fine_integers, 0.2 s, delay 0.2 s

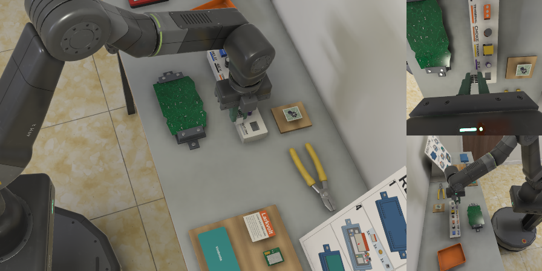R 611 192 66, -2 -1 -100, 97 22 -2, 15. Camera 446 -437 1091, 7 49 -87, 100 -9 3
61052,19222,6581,-19501,-24472,265,1457

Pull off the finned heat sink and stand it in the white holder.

65006,18231,6632,-19526,-24499,162,0
